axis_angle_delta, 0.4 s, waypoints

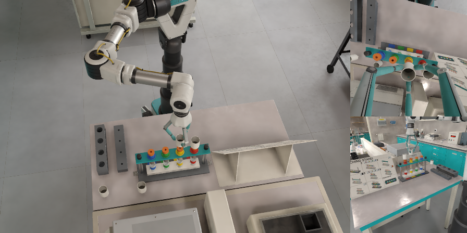R 605 -256 276, 3 -1 -100, 57 82 1, 34, tips 0 -23 198, 19 12 199, -22 12 199. Base. Camera 1296 -630 1624, -50 25 -83, 44 90 1

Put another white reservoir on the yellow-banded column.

position: 0.1 0.0 -0.1; rotation: 0.49 -0.87 -0.02 0.5; gripper: 1.9; thumb: 0.0 1.1 -0.3; index: -1.6 -0.9 -0.5; middle: 1.5 -0.9 -0.5
base: 0.0 0.0 0.0
